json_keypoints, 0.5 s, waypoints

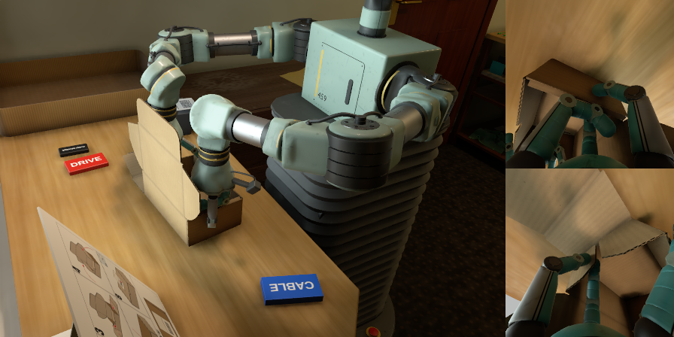R 521 -94 886, 7 1 -100, -43 90 -2, 68, tips 0 -6 143, 98 55 127, 1 8 142. L 483 115 890, 2 -1 -100, 40 92 0, 14, tips 0 13 139, -19 11 91, -8 -5 145. Base. Camera 773 750 1482, -43 -71 -55, -88 48 6
{"right": {"points": [512.6, -94.9, 1005.2, 539.8, -133.8, 886.5, 502.1, -54.1, 884.5], "thumb": [0.0, -6.2, 143.2], "index": [98.0, 54.9, 126.9], "middle": [0.9, 7.8, 141.6]}, "left": {"points": [481.0, 116.0, 1009.6, 490.1, 130.8, 889.6, 476.6, 99.9, 889.5], "thumb": [0.0, 13.1, 138.9], "index": [-18.6, 11.2, 91.5], "middle": [-8.3, -5.2, 144.7]}, "base": [0.0, 0.0, 0.000]}

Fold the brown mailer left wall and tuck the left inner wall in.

{"right": {"points": [513.0, -94.1, 1002.8, 540.4, -134.1, 884.2, 502.7, -53.0, 881.9], "thumb": [0.0, 8.3, 133.4], "index": [101.8, 58.3, 121.4], "middle": [6.0, -4.7, 135.1]}, "left": {"points": [482.0, 116.3, 1002.2, 486.9, 125.5, 882.2, 478.5, 106.5, 882.3], "thumb": [0.0, -1.9, 128.9], "index": [-16.3, 11.0, 102.7], "middle": [4.7, 2.9, 136.9]}, "base": [-0.2, 0.2, 0.000]}
